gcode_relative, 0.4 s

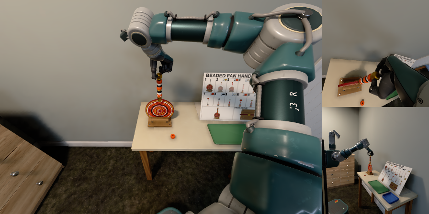R 557 -231 315, 0 1 -100, 53 -85 -1, 11, tips 17 28 106, 18 65 108, 6 44 70, -10 40 62, -21 40 56. Base. Head -25 42. Camera 129 -39 553, 67 -31 -67, -42 -91 0

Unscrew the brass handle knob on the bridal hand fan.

G91 G1 X1.3 Y-0.5 Z0.2 A0.0 B-0.3 C47.0 S0.0
M100 (middle) 0.0 0.1 -2.8
M100 (ring) 0.1 0.0 -2.4
M100 (little) -0.4 0.1 -2.9
